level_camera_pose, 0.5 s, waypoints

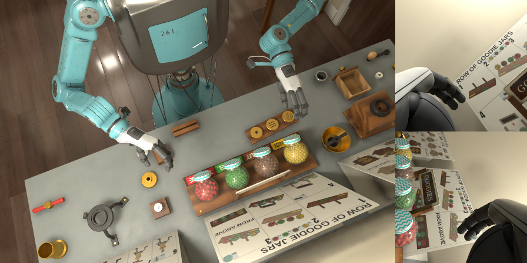R -162 811 200, 26 76 -59, 87 -46 -20, 68, tips 15 5 124, 21 89 126, 4 88 126. L 245 811 366, 21 77 -61, -25 64 72, 65, tips 15 -6 124, 22 -87 125, 4 -87 125. Base. Camera 1853, -5 94 35, 100 6 0
R459703300526576441587454480068t500500500i500500500m500500500 L561703341521577439475564572065t500500500i500500500m500500500 B500500500

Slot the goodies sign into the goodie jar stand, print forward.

done
